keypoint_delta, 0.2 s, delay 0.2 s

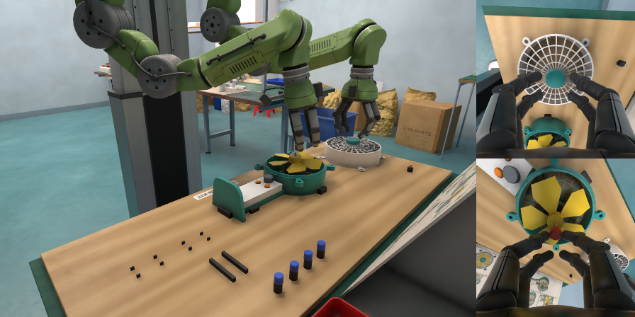R 162 232 690, 21 98 -1, 5 0 100, 17, tips 18 -16 147, 18 17 147, -18 13 146, -18 -11 145. L 336 251 843, 0 100 0, 67 0 -74, 41, tips 19 28 147, 18 -29 147, -18 -29 147, -18 29 147. Base. Camera 351, -1 37 93, 100 2 0

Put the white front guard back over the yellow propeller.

R494506499500500518498500488t500503499i500495498m500499500r500501500 L501521501494500505504500495t500494500i500505500m500505500r500496500 B500500500
